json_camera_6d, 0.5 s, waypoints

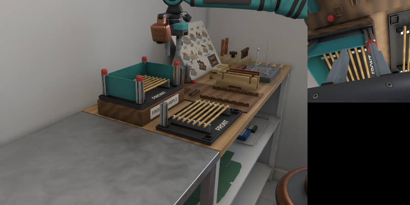R 78 -200 1164, 1 93 36, 83 19 -52, 36. Base. Camera 439, -1 -93 -36
{"arm": {"position": [0.078, -0.200, 1.164], "rotation": [0.555, -0.302, 0.775, 0.832, 0.190, -0.522], "gripper": 0.036}, "base": [0.000, 0.000, 0.000]}

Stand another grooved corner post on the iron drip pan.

{"arm": {"position": [0.097, -0.219, 1.284], "rotation": [0.548, -0.312, 0.776, 0.836, 0.187, -0.516], "gripper": 0.036}, "base": [0.000, 0.000, 0.000]}
